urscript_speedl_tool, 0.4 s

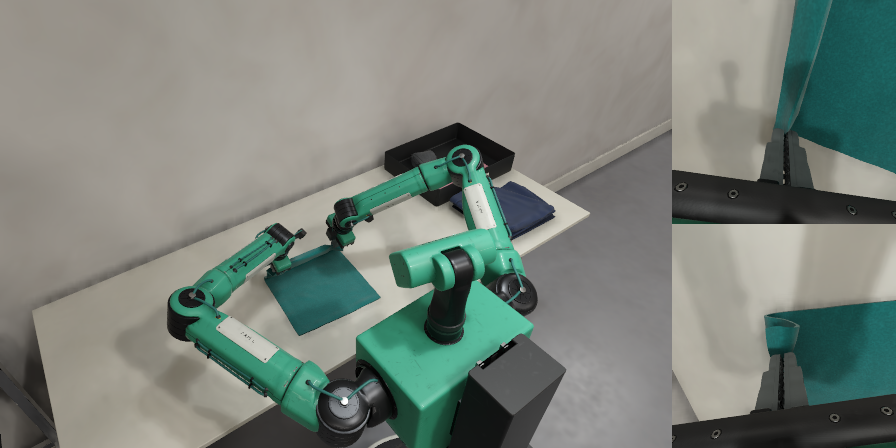R -37 1101 1182, -20 92 34, 47 39 -79, 3. L -235 1100 1073, -21 91 35, 47 40 -79, 3. Base. Camera 2039, -2 65 76, 100 3 0

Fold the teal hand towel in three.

speedl(in_tool([-0.001, 0.079, 0.027, 0.32, -0.02, 0.00]), a=5) # right
rq_move(255) # right
speedl(in_tool([0.001, 0.077, 0.027, 0.31, -0.01, 0.01]), a=5) # left
rq_move(255) # left
set_base([0.000, 0.000, 0.000])
